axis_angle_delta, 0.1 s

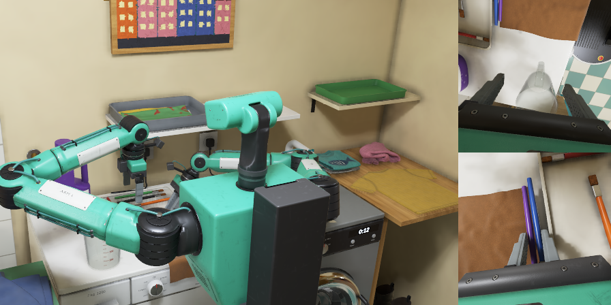R 615 -22 40, 2 55 -84, 100 -1 2, 24. L 467 171 225, 10 0 -100, -100 1 -10, 101. Base. Camera -1005 691 991, 80 -47 -38, -49 -87 5

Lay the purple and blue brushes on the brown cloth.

right position: -3.2 -0.7 -0.2; rotation: -0.09 0.42 0.91 0.4; gripper: 2.0
left position: 0.0 0.0 0.0
base: 0.0 0.0 0.0
